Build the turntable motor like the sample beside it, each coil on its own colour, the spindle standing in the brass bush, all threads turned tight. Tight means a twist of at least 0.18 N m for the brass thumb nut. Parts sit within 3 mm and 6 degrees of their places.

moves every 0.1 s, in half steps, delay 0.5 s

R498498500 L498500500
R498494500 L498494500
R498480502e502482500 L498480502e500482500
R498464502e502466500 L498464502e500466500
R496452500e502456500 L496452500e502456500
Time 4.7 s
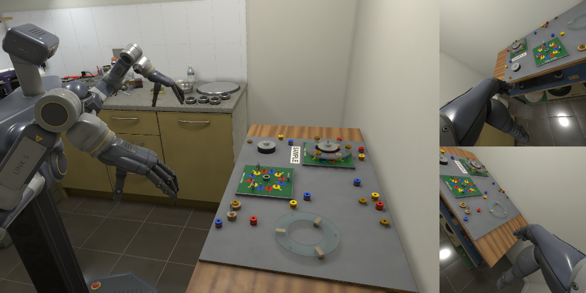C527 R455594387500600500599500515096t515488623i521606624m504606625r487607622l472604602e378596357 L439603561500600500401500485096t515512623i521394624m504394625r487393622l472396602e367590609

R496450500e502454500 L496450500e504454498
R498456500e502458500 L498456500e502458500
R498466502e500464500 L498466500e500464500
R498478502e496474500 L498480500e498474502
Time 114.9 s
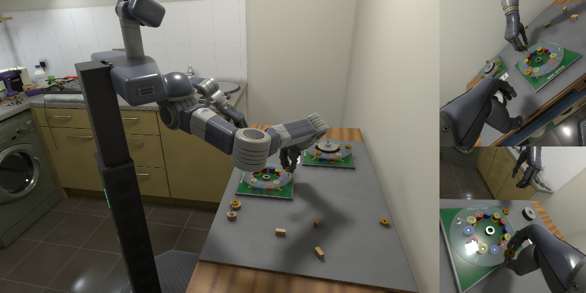C527 R556654502500600500465500594019t516528624i524562625m506562625r490543556l478542551e514592426 L508643554500600500406500534044t515483624i524424625m507423625r490460566l478461559e447601633

Rt500509498m499495498
R498500500i500496499
hold
Rt501510498m500495498
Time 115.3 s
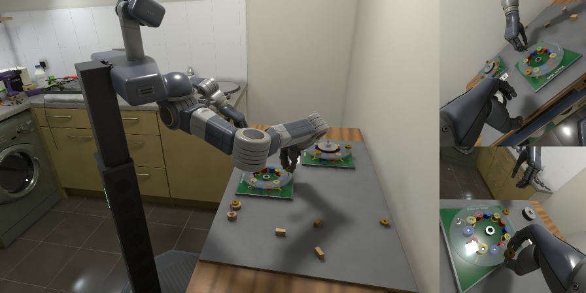C527 R556654502500600500465500594018t516529624i524562626m507562625r490543556l478542551e514593426 L508643554500600500406500534044t515483624i524424625m507423625r490460566l478461559e447601633

R498498502
hold
R498500502t501508498i499496499
R496504502t501507498m500496498
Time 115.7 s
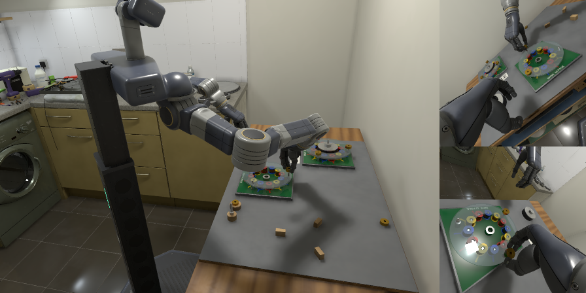C527 R556654502500600500466500594018t515529624i524562625m506562625r490543556l478542551e514593426 L508643554500600500406500534044t515483624i524424625m507423625r490460566l478461559e447601633

R496508502i499497499r500500501
R496512500r500499501l501499501
R498514500t500508498
R498508500t500509498i499496499
Rt500511497i499495498m500495498l500500499
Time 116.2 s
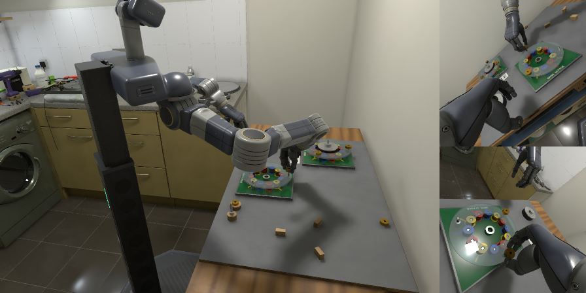C527 R556655502500600500466500594018t515529624i524562625m506562625r490543556l478542551e514593427 L508643554500600500406500534044t515483624i524424625m507423625r490460566l478461559e447601633

Rr500501499
Rl500501499
R498500502500508500500t501512497i499495499m500494498
R498500502500542500500e477492477
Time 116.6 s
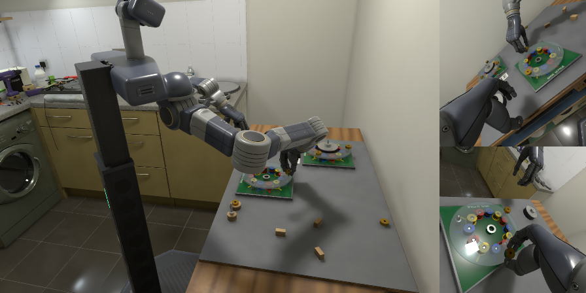C527 R556657502500600500466500594019t516528624i524562625m506562625r490542557l479541552e514595427 L508643554500600500406500534044t515483624i524424625m507423625r490460566l478461559e447601633

R498498500500576498500
R498498500500584498500t501514497i499494499m499494498e453470458
R498500500500580500500t501515496i499493498m499493497e471444474 Le500508496
R498500500500574500500t501513496i499494498e489422489
R498500500500558500500t501511497i499495498m500494498
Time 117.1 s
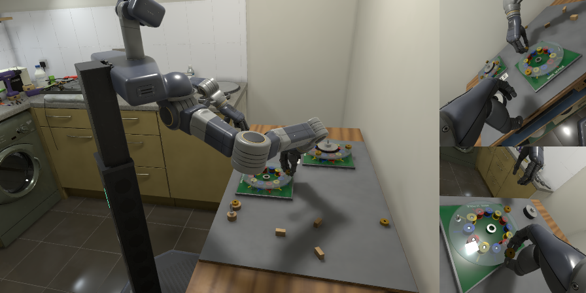C527 R556658502500600500468500595018t515529624i524562625m506562625r490543556l478542551e513595426 L508643554500600500406500534044t515483624i524424625m507423625r490460566l478461559e447601633

R498500500500546500500t501510497
R498500500500542500500e519424524
R498500500500540500500t502512497e522428531
R496500502500540500500t502513497i499494498m500493497
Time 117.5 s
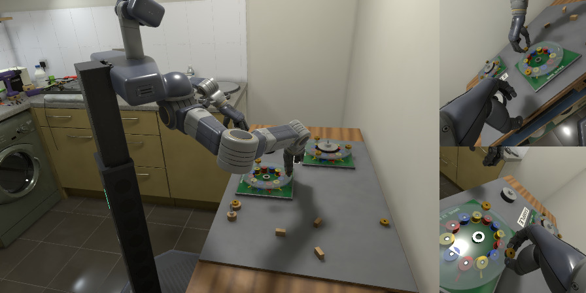C527 R556658502500600500525501597018t515529624i524561625m506562625r490543556l478542551e505587418 L508643554500600500406500534044t515483624i524424625m507423625r490460566l478461559e447602633

R496500502500550500500
R496500500502562500500
R498500500502568500500t503513496m499492497e509580495
R498500500500582500500
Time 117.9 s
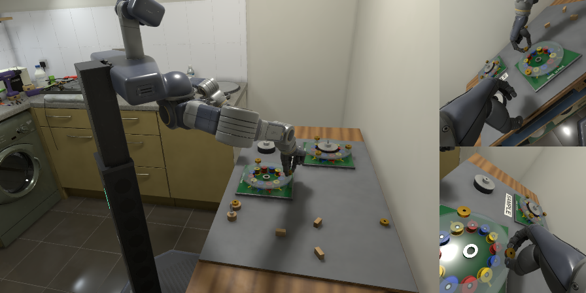C527 R556658502500600499563501578018t515529624i524562625m506563625r490543556l478542551e507567422 L508643555500600500406500534044t515483624i524424625m507423625r490460566l478461559e447602633

R498500502498598500500e557574549
R498500500500608500500t502514496i499493498m500491497e570566573
R498498500500612500500t502515496i499492498
R498498500498608500500i499493498e563558594
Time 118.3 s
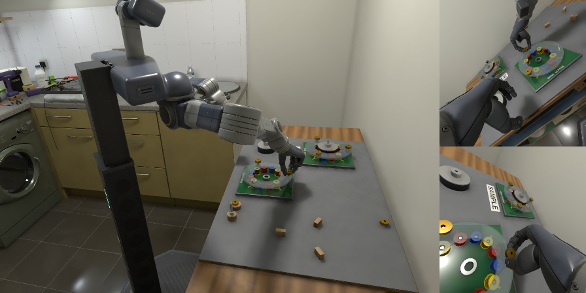C527 R556658502500600500588500547017t514530624i524561625m507563625r490543556l478542551e507579421 L508643554500600500406500534044t515483624i524424625m507423625r490460566l478461559e447602633

R496500500498598502500e554528589
R494500501498570502500t503514496i499495498m499493497e537504561
R494498501498532502500t503513497i499496499
R494500501500508502500t503511497m500494497
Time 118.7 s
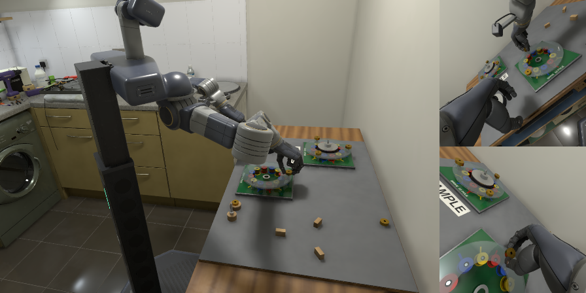C527 R556658502500600501597500475017t515529624i524561625m506562625r490543556l478542551e520594434 L508643555500600500406500534044t515483624i524424625m507423625r490460566l478461559e447603633

Rt502509498i499496499m500494498
Rt501506499i499496499m500495499
Rt500503499i500498499m500497499e503492504
R496500502500496500500t499500500i500500499m499500500
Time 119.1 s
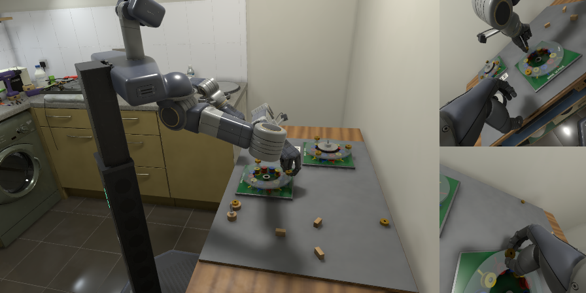C527 R556658502501600500567500426017t514529624i524561625m506562625r490543556l478542551e527597446 L508643555500600500406500534044t515483624i524424625m507423625r490460566l478461559e447602633

Rt500499500i500501500m500501500e504480500
R496498500500496500500t500497500i500503500m500503500
R500484498500494500500t500496500i500504501m500504500e502472496
R505464493500494500500t500492500i500510500m500509499r500499502l500499502e497478490
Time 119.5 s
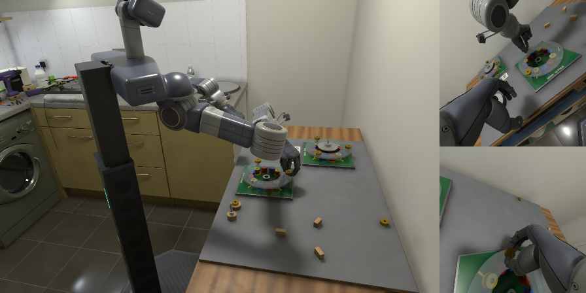C527 R556658502500600500565500424018t516529624i524562625m506563626r490543556l478542551e528596447 L508643554500600500406500534044t515483624i524424625m507423625r490460566l478461559e447602633

R525454473498482502500t500491500i500511500m500510500r500497504l500499503e484476468
R555456444496464503500r500498507l501498506e465458439
R576468423494452503500l500499504e449456423
R585482414492444501500r500500504l500500503e439466422
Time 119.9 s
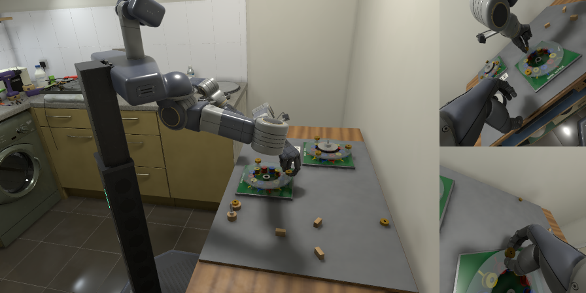C527 R556657502500600500567500426023t515527624i524565625m506566626r490543556l478542551e528591446 L508643554500600500406500534044t515483624i524424625m507423625r490460566l478461559e447602633

R587496412492442501500l500500502e439478434
R587504412492442501500r500500502e448488449
R587512414492442499500e454498460
R585518414492442497500r500500502l500500501e467506474 Le500502502
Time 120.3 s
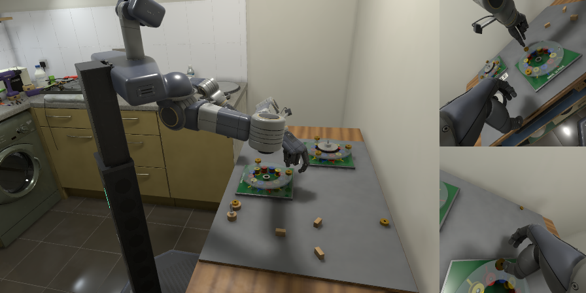C527 R565649493499600498580500440042t515518624i524576625m506576625r490541562l479540555e521584434 L508643555500600500406500534044t515483624i524424625m507423625r490460566l478461559e447602633

R578522419492446497500e480516483 Le502502500
R571520428495452495500e495520493
R564522433497456496500l501499501
R560528439497458496500
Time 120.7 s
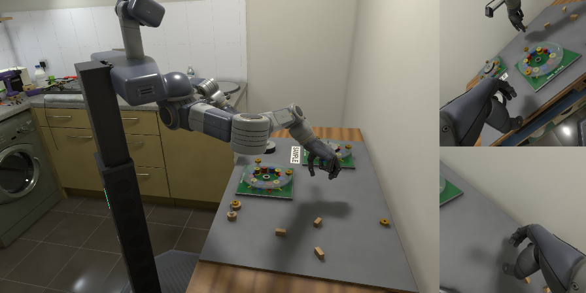C527 R585648474499600491598499480044t515517624i524576625m506576625r490541565l478540558e509580422 L508642554500600500406500534044t515483624i524424625m507423625r490460566l478461559e447602633

R557530444495460495500
R550532450495466495500
R537530458497472496500
R521524472497480496500
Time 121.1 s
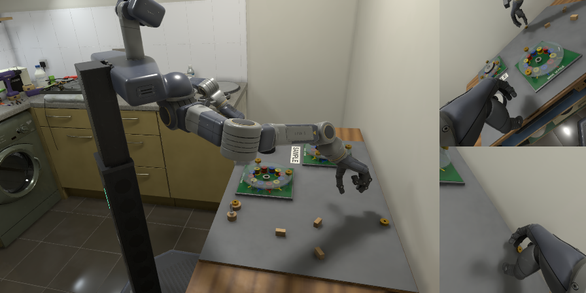C527 R602653456505599486598498519044t515517624i524576625m506576625r490541566l478540559e507584420 L508643554500600500406500534044t515483624i524424625m507423625r490460566l478461559e447602633

R507510489
R500500498
hold
hold
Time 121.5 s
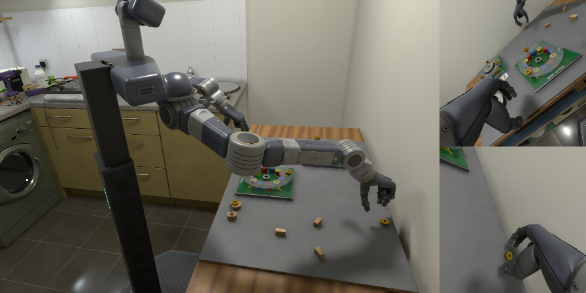C527 R615660444511598486589496545044t515517624i524576625m506576625r490541566l479539559e512598426 L508643554500600500406500534044t515483624i524424625m507423625r490460566l478461559e447602633

hold
R506512499t500507500i500493500m500493500
R512528497500498500500t500512500i500488500m500488500
R508534499t500512500i500488500m500488500
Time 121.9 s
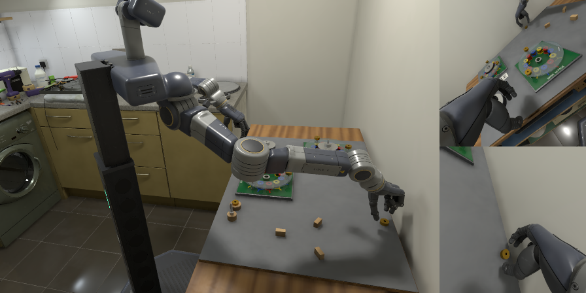C527 R617662441514598486586495551044t515517624i524576625m506576625r490541566l479539559e513600427 L508643554500600500406500534044t515483624i524424625m507423625r490460566l478461559e447602633

R500530500t500501500i499499500m500498500
R496514500500502500500t500506498i499497499m500497498r500500498l500500499
R496502502500504500500t500508498i499496499m500496498r500500497l500500498
R496500502498506500500t501509498i500494499m500494498l500500497
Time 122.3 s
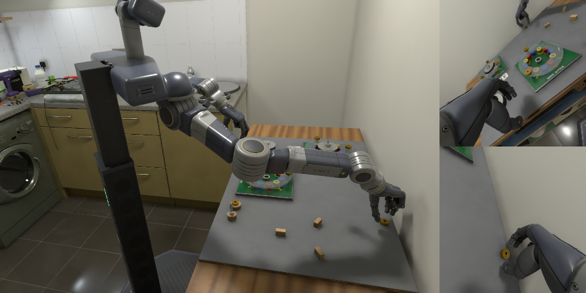C527 R619666441514598486586495551032t515523624i524570626m506570626r490541566l479539559e515602430 L508643554500600500406500534044t515483624i524424625m507423625r490460566l478461559e447602633

Rt501508498i500495499r500500497
R496498500500504500500t501509498i500494499m500495499r500500497l501500498e502490498
R496496502500504500500t501511497l501501498e500492498
R489478505500504500500t501512497i499493498m500494498r500500497l500501498e493484487
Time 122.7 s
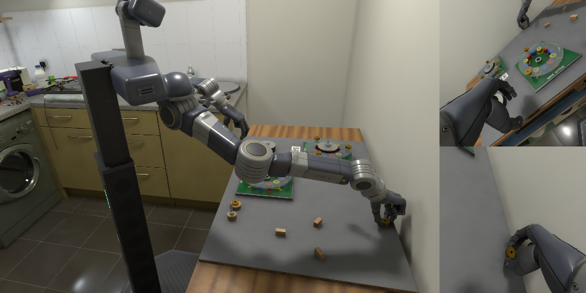C527 R619670441513598486586496550020t515530624i523565625m506565625r490541565l479539558e515605432 L508643554500600500406500534044t515483624i524424625m507423625r490460566l478461559e447602633

R479456510500504500500t501514496i499493498m500493497l500500498
R455438521500506498500t501515496i498492498m500492497r499500497l500500498
R431434536500508500500
R412442546500510500500e448428449
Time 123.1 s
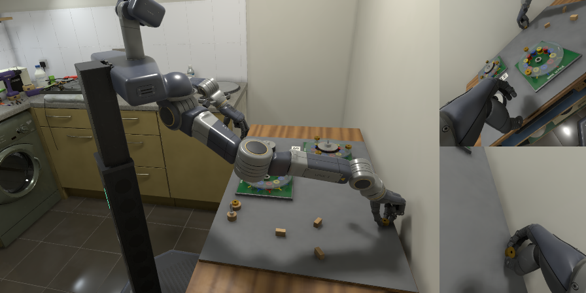C527 R619670441513598485588496547019t515530624i524564625m506564625r491540561l479539556e515603431 L508643554500600500406500534044t515483624i524424625m507423625r490460566l478461559e447602633

R399454552500514500500t501516495r500501498l500501499
R393466556502516502500
R392472558502514502500
R390480557500514500500i499491497m499492497r500501499l500501499
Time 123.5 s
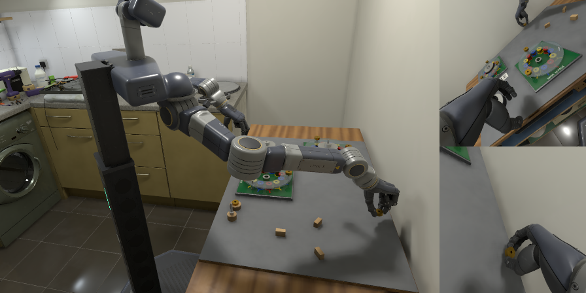C527 R612660444513598485590495544018t515530624i524564625m507563625r490540559l479540553e510597424 L508643554500600500406500534044t515483624i524424625m507423625r490460566l478461559e447602633

R390484557500516500500
R390488557502516500500
R390492559500516502500e485514492
R392498560500516502500r500501499e500516498
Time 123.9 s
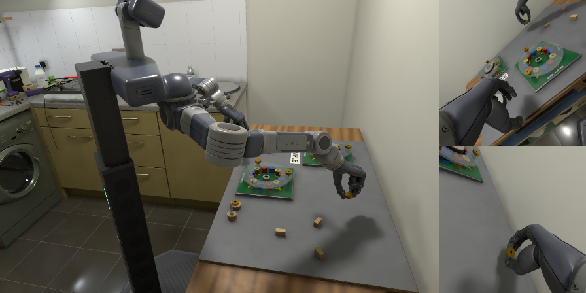C527 R588651457510598483594496533018t515530624i523564626m507563625r490541557l478541552e495580413 L508643555500600500406500534044t515483624i524424625m507423625r490460566l478461559e447602633

R392502558500516500500e512524503 Le500500498
R390506557500516500500e529534514
R390510557500514502500e547542524
R392516558500514502500
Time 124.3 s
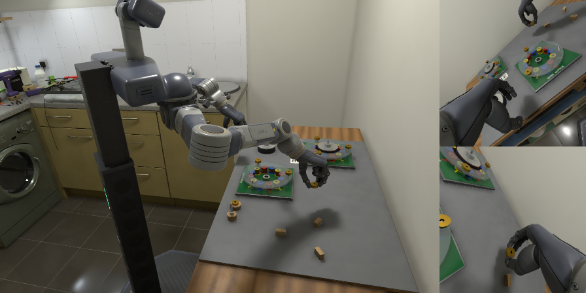C527 R563648469509598482597495522018t515530624i524563625m506563625r490542556l478542551e488582410 L508643554500600500406500534044t515483624i524424625m507423625r490460566l478461559e447602633

R399520554500514502500
R418520543498512502500
R442518529498508502500
R468512516
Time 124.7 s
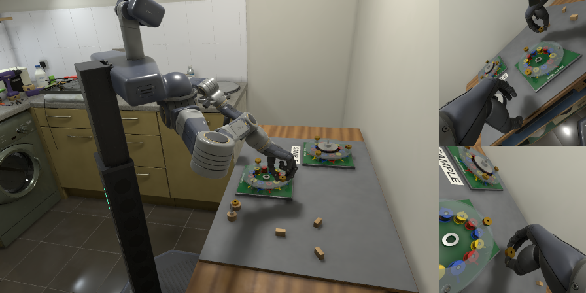C527 R539650482507598482599495511018t515530624i524563625m506563625r490543556l478542551e493588412 L508643554500600500406500534044t515483624i524424625m507423625r490460566l478461559e447602633

R487504507
hold
hold
hold
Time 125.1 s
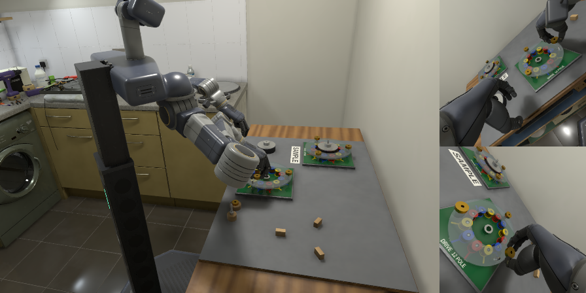C527 R522654491505598481600495502018t515530624i524563625m506563625r490543556l478542551e506603423 L508643555500600500406500534044t515483624i524424625m507423625r490460566l478461559e447602633

hold
hold
R496504500502500500500
R494510499504500500500e493494493
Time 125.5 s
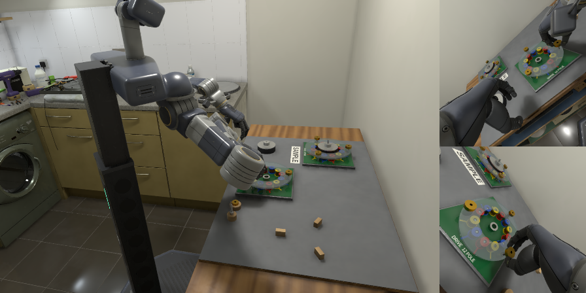C527 R521655492504598481600496502018t515530624i524563625m506563625r490543556l478542551e508605424 L508643554500600500406500534044t515483624i524424625m507423625r490460566l478461559e447602633

R496514500504500500500e495494495
R498516500
hold
R498502502
hold
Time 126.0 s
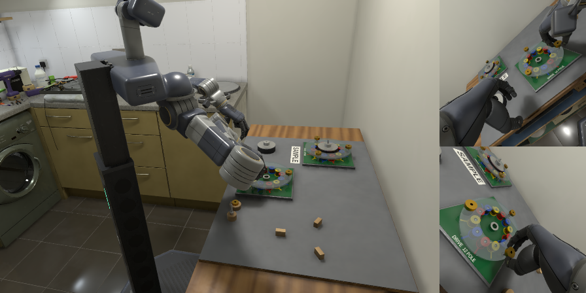C527 R520656492504598482600496502018t515530624i524563625m506563625r490543556l478542551e507604424 L508643555500600500406500534044t515483624i524424625m507423625r490460566l478461559e447602633

hold
R496500502500502500500t501512497i499494498m500495498
R498500502500504500500t500504499i500498499m500498499
R498500502500504500500t500499500i500501500m500501500
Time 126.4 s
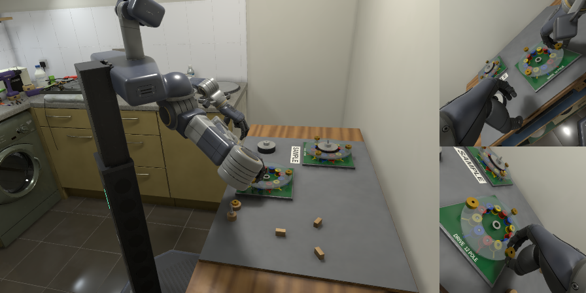C527 R520658492504598483600496501018t515530624i523563625m506563625r490543556l478542551e506604423 L508643554500600500406500534044t515483624i524424625m507423625r490460566l478461559e447602633

R498498502500504500500t500498500i500502500m500502500
R498482502t500497500i500503500m500503500
R500464502502500500500t500496500i500504500m500504500
R515452508510498501500t500490500i500510500m500511500r500500503l501498502
R529448514520498504500i500509500r500499503l501497503
R531464514522496505500r500498507l500498505
